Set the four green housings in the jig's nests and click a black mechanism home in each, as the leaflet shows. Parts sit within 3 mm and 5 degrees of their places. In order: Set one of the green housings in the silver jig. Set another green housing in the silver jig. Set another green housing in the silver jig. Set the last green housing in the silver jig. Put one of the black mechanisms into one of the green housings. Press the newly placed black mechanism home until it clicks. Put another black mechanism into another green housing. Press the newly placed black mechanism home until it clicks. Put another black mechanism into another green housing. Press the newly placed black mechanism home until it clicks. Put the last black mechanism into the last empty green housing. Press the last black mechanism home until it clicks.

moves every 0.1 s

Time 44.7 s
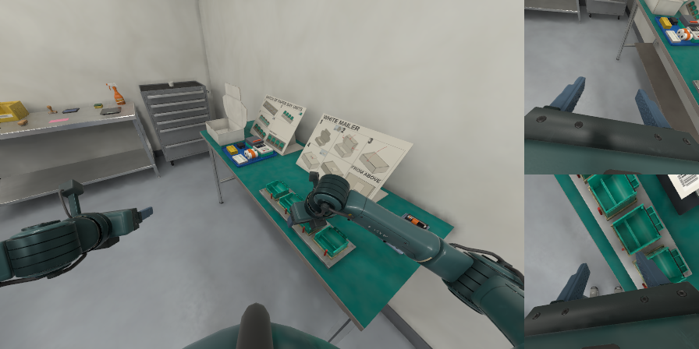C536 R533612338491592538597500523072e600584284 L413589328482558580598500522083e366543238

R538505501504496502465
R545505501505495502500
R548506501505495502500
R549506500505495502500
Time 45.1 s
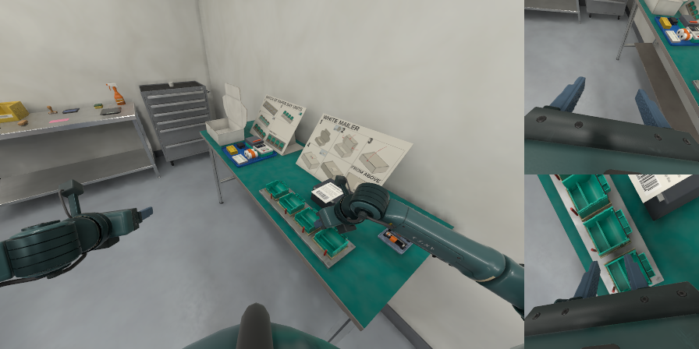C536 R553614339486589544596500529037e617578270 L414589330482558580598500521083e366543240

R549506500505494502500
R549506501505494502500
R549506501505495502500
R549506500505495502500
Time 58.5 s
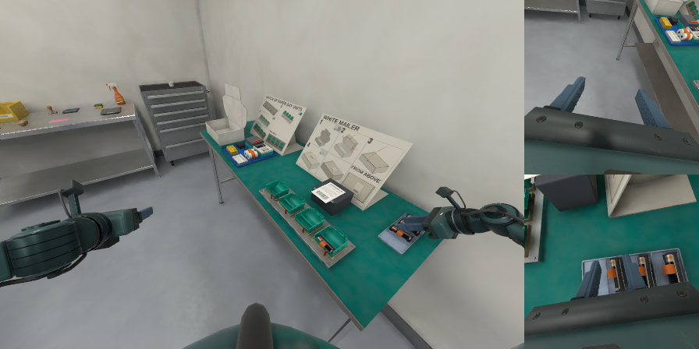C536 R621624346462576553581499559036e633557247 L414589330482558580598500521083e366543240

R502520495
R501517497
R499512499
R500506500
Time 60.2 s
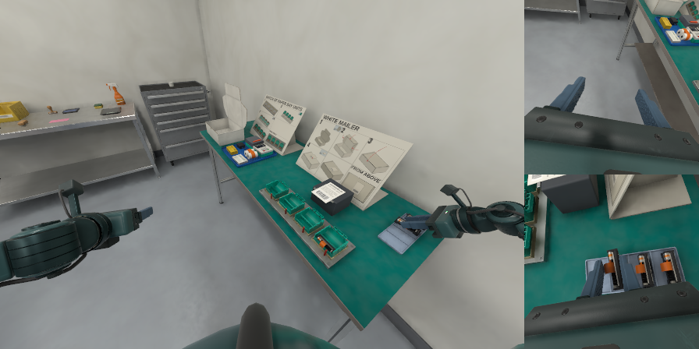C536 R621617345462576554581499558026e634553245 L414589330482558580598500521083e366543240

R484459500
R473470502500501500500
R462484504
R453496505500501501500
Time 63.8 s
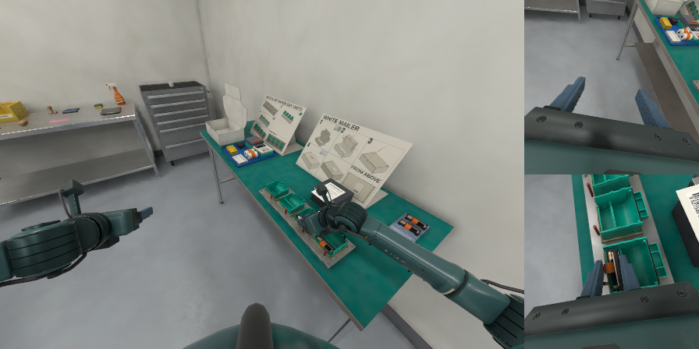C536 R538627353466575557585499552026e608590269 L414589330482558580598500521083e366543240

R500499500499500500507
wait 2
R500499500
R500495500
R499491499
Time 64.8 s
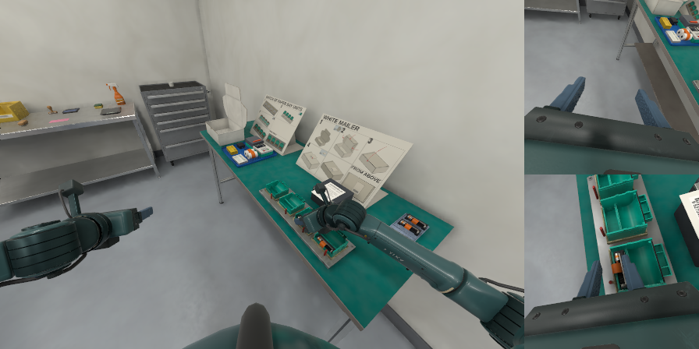C536 R536625352466575556585500552033e607590270 L414589330482558580598500521083e366543240

R498511501
R499512502
R499513501
R500511500
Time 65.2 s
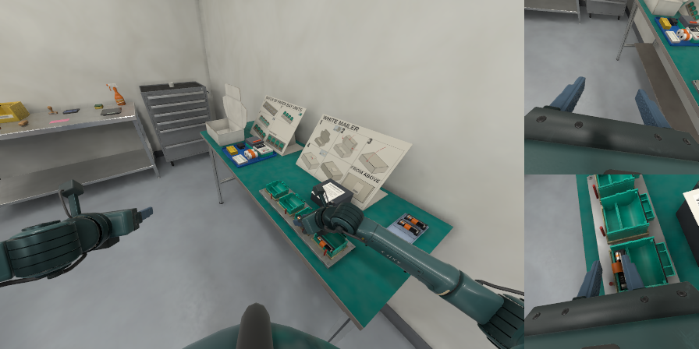C536 R534626352466574557585499553033e606592270 L413589328482557580598500522083e366543238

R500504499
R502497499
R506496501
R509497504
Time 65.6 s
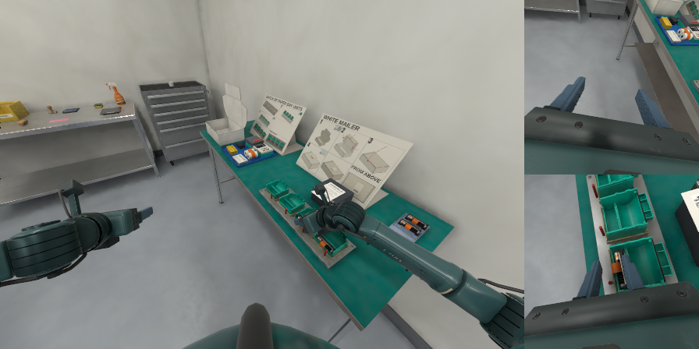C536 R536625352466575556585499552033e607590270 L414589330482558580598500521083e366543240

R506503503
R502507502
R500506500e501499500
hold
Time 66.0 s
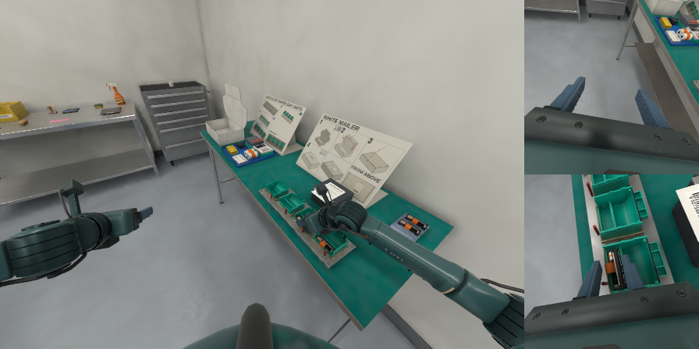C536 R538627353466575556585500552034e608590270 L414588330482558580598500521083e366543240

hold
R500501500500500500482
hold
hold
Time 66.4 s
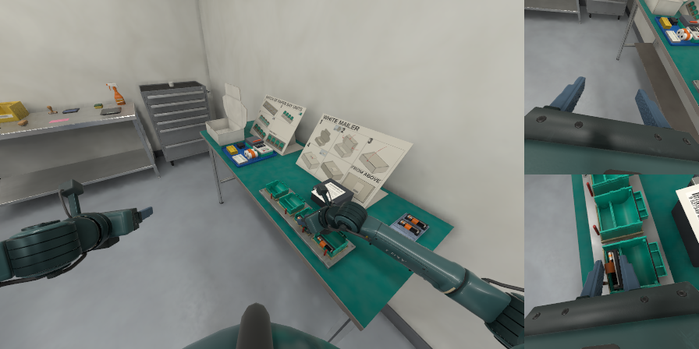C536 R538627353466575557585499552026e608589270 L414588330482558580598500521083e366543240

hold
hold
R500499500
R500497500
R500495500
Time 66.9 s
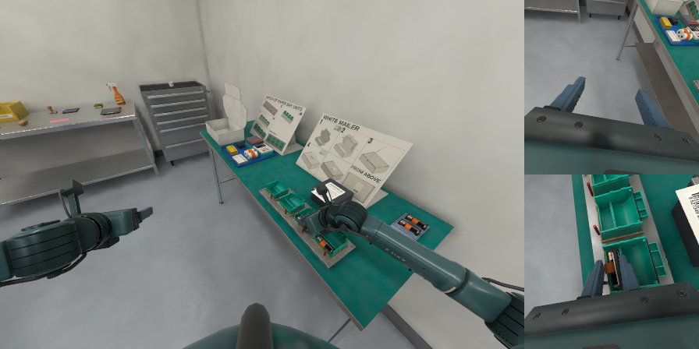C536 R538626353466575556585500552026e608589270 L414589330482558580598500521083e366543240

R500495501
R500497500
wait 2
R500500500
hold
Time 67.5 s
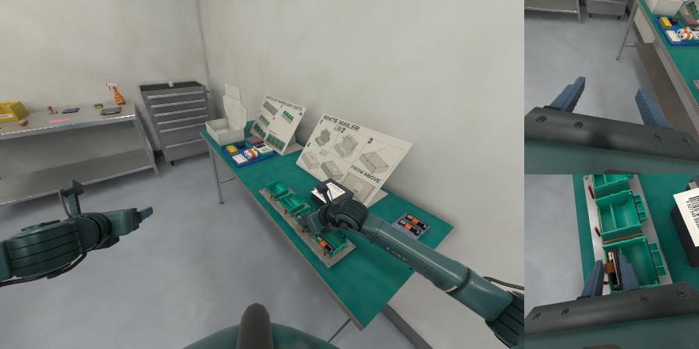C536 R538625353466575556585500552026e609589270 L414588330482558580598500521083e366543240

R500503500
R500505500500500500511
R500504500
hold
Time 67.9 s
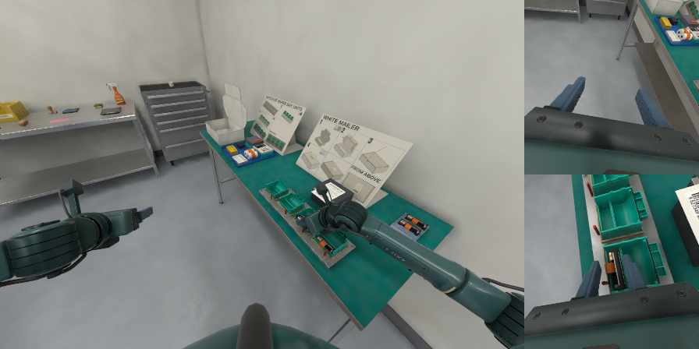C536 R538627353466575556585500552037e608589270 L414588330482558580598500521083e366543240

hold
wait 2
R500492500
R501484500
R508476498500499500500
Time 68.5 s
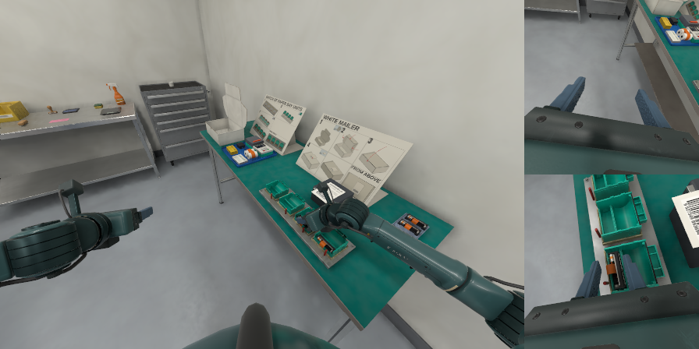C536 R538623353466575556585499552037e609588270 L414588330482558580598500521083e366543240

R517473495
R530478492500498500500
R541486489
R548491487500498500500
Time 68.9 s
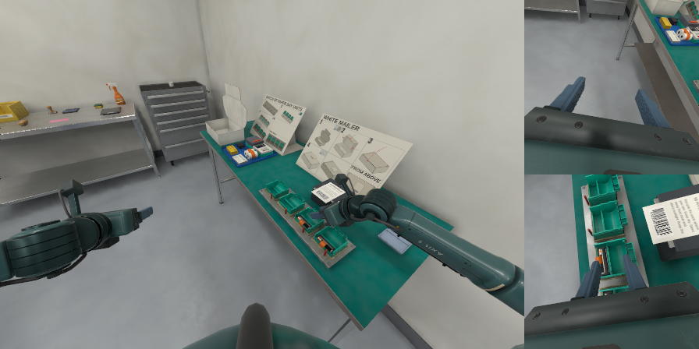C536 R550614350465575556584499554037e619579264 L414589330482558580598500521083e366543240

R551493486500497500500
R550494486500497501500
R551495486500497501500
R551495487500497500500
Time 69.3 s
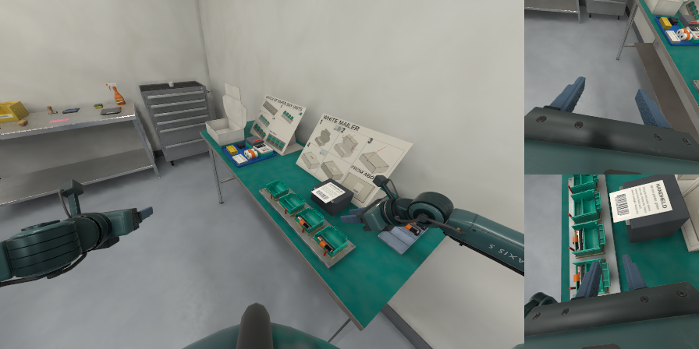C536 R573611344462575554581500558037e632561250 L414588330482558580598500521083e366543240

R551496490500497500500
R550500497500497500500
R549504505500497500500
R547509511500497500500
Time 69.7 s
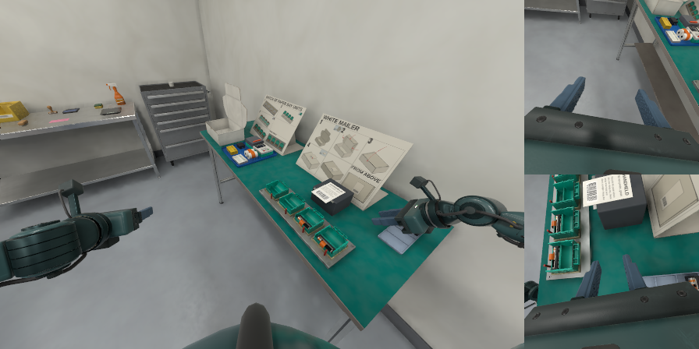C536 R594610342459575552579499562037e635547244 L413589328482558580598500522083e366543238

R547513515500497500500
R547513518500497500500
R547513518500497500500
R544513517500497500500
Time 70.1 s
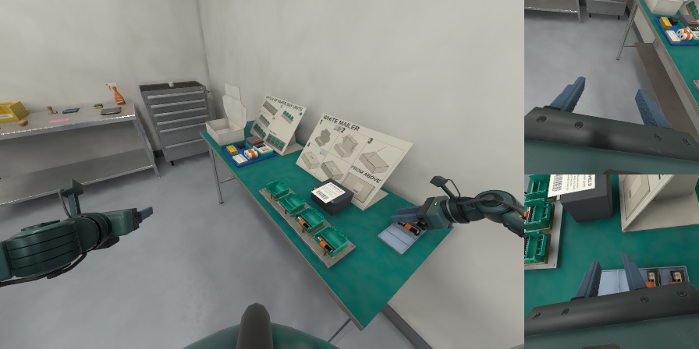C536 R616616350457575551576500565037e632559249 L414588330482558580598500521083e366543240

R541512515500497500500
R530509511
R518506507499499499500
R509504504
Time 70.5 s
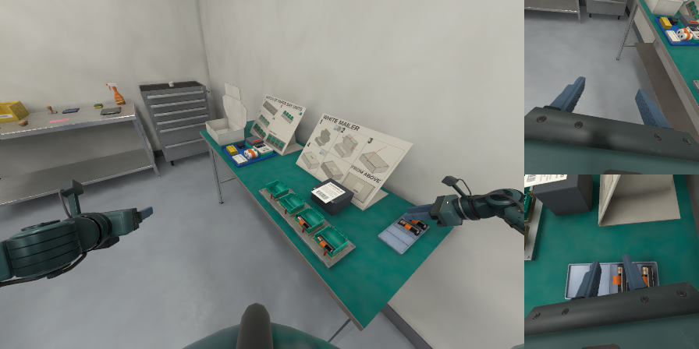C536 R630620354455575549574501567037e627567259 L414588330482558580598500521083e366543240

R503501502
hold
hold
R502500498500503500500
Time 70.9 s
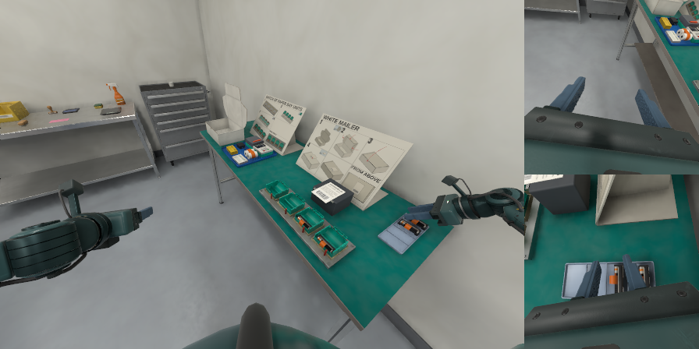C536 R631620355455575549574500567037e627567260 L414588330482558580598500521083e366543240

R504501496500506500500
R505500494500509500500
R506500492500511500500
R506500493500509500500
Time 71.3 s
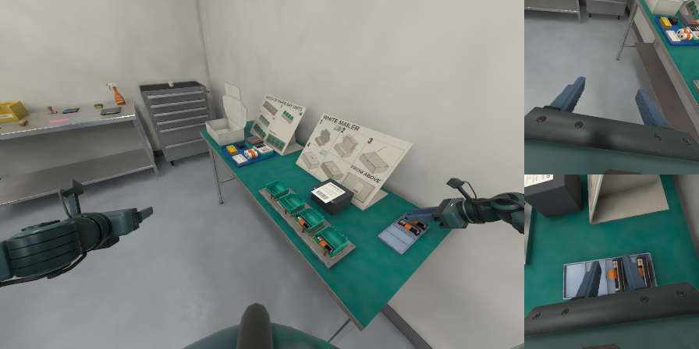C536 R633620352462575554582500557037e630564254 L414589330482558580598500521083e366543240

R504500495500507500500
hold
hold
hold
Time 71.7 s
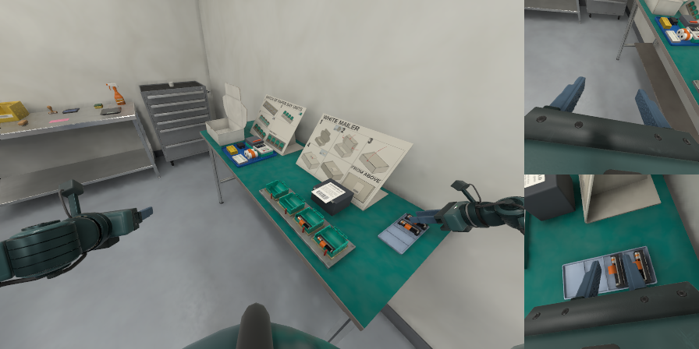C536 R634620351466575556585500552037e631562251 L414589330482558580598500521083e366543240

R499506500
R498513501
R498519501501499500500
R499521501
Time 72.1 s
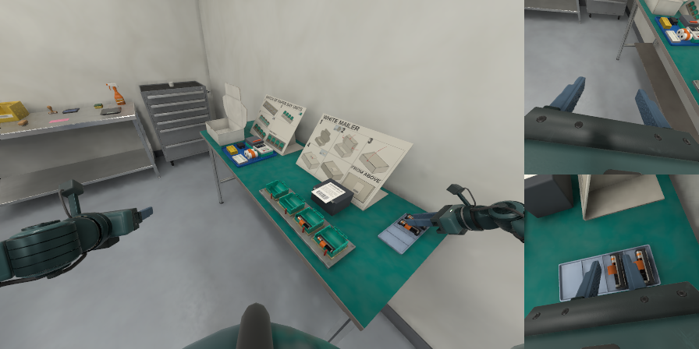C536 R633625351465575556585500553037e630565252 L414589330482558580598500521083e366543240

R499517500
R499511500
R500505500
hold
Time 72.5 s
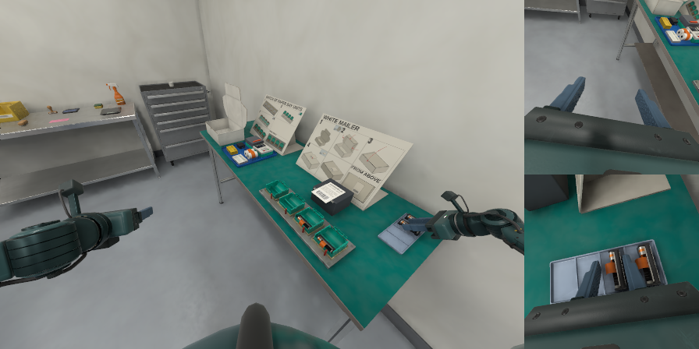C536 R633630351465575557585500553037e629568253 L414589330482558580598500521083e366543240

hold
R500500500500500500479
hold
hold
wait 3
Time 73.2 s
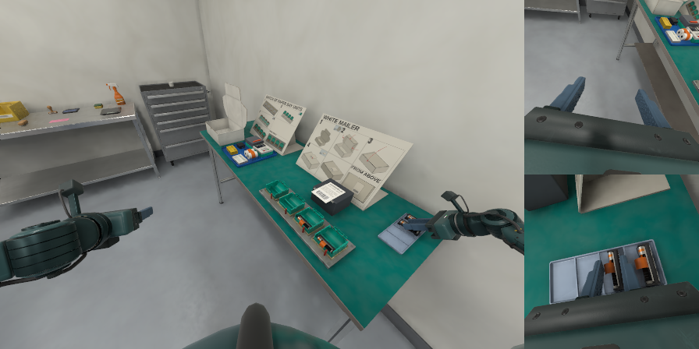C536 R633630351465575557585500553027e629568253 L414589330482558580598500521083e366543240

hold
hold
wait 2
R500494500
R500485500
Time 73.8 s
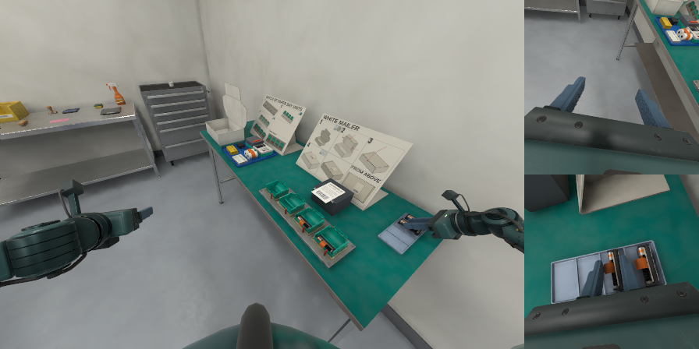C536 R633628351465575556585500553026e629568253 L414589330482558580598500521083e366543240

R498475500
R494468501
R482470503500500501500
R469477505
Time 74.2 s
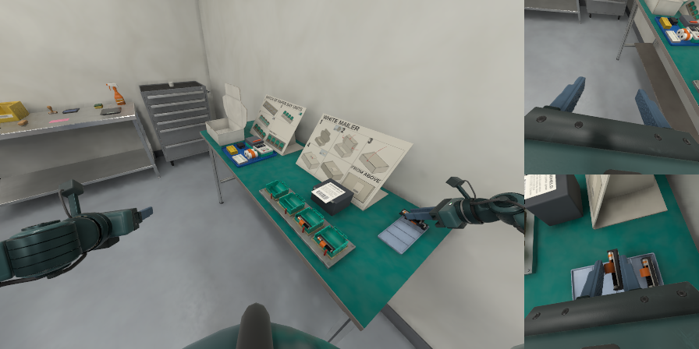C536 R629617352465575557585500553026e632560250 L414588330482558580598500521083e366543240

R458485508500500500500
R451489509
R448491510
R448491510
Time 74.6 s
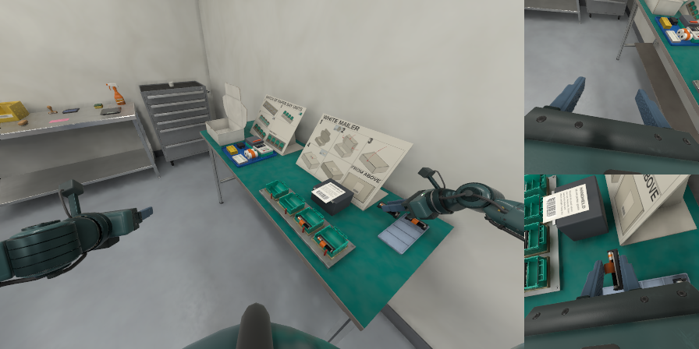C536 R609612356465575557585500553026e632559251 L414589330482558580598500522083e366543240

R447491510
R447491509
R447491509
R447492510
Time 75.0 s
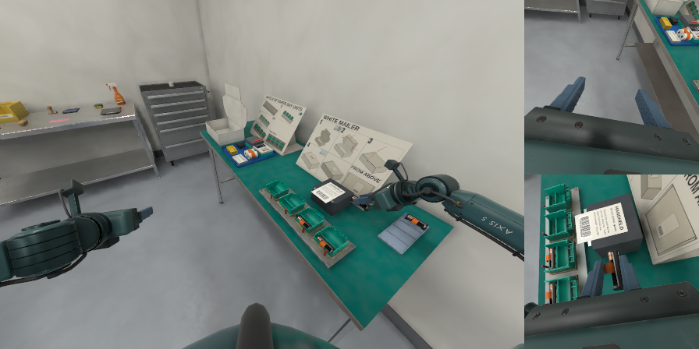C536 R582608361465574557585500553026e628565259 L414588330482558580598500522083e366543240

R447492510
R447491509
R447491509
R447491509
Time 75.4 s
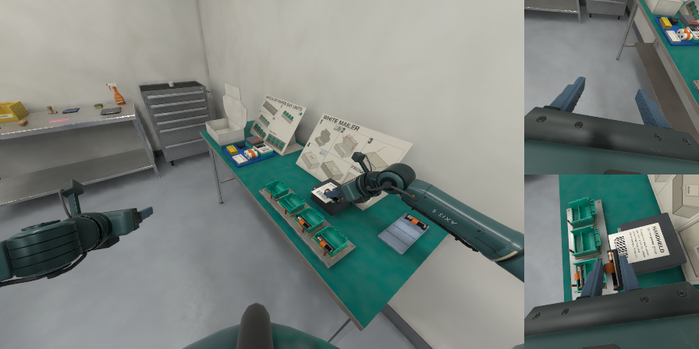C536 R562604365465574557585500553026e620573271 L414588330482558580598500522083e366543240

R447492509
R448491509
R448492509500500499500
R450494509
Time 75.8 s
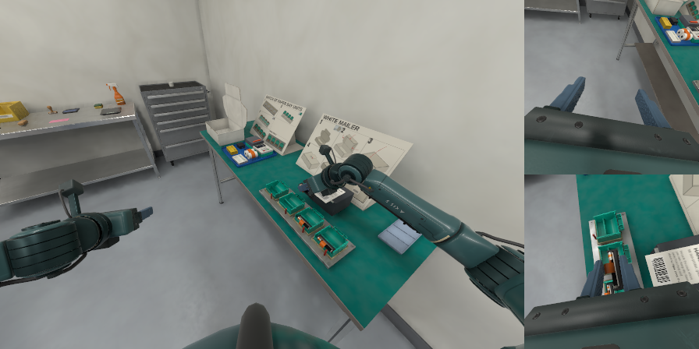C536 R535601369465575557585500553026e606578284 L414588330482558580598500522083e366543240

R458504510
R469516510
R483529509
R494537507
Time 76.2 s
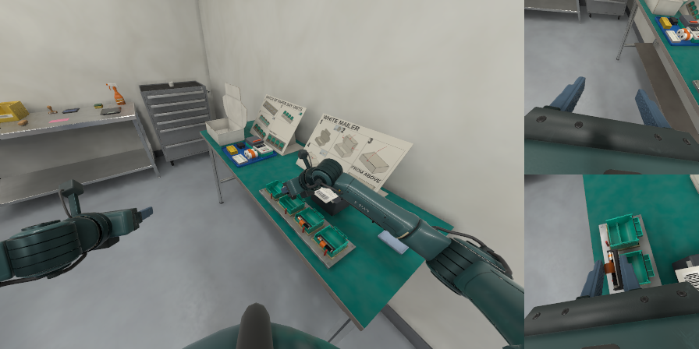C536 R524610373465575557585500552026e595582291 L414589330482558580598500521083e366543240

R499531505
R501519503
R501509501
hold
